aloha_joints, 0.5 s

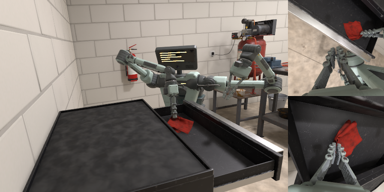R joints 128 13 -105 110 -76 63 -33, 463 103 894, 32 20 -93, 73 57 37, 3. L joints 0 89 44 115 117 -99 35, 410 357 1008, 36 -35 -86, -6 -93 36, 6. Torso joints 232. Camera 1367 451 1291, -83 -49 -28, -49 87 -7
[-0.005, 1.559, 0.765, 2.002, 2.049, -1.736, 0.610, 0.05, 2.236, 0.228, -1.824, 1.920, -1.326, 1.105, -0.577, 0.03, 0.232]

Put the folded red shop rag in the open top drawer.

[-0.005, 1.561, 0.765, 2.001, 2.050, -1.736, 0.610, 0.07, 2.247, 0.232, -1.848, 1.959, -1.336, 1.076, -0.550, 0.00, 0.231]
